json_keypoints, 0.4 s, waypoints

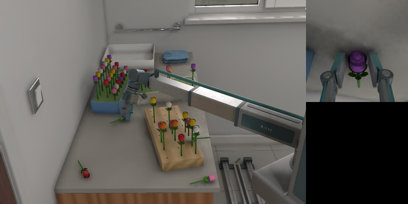R 869 426 20, -8 40 -91, -98 -19 0, 34. Base. Camera -567 1048 983, 76 -42 -49, -50 -87 -3
{"arm": {"points": [878.1, 377.6, 129.1, 895.3, 431.1, 19.7, 842.4, 420.7, 19.5]}, "base": [0.0, 0.0, 0.000]}

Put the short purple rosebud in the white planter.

{"arm": {"points": [878.0, 377.6, 128.1, 889.9, 430.0, 18.7, 847.8, 421.8, 18.6]}}
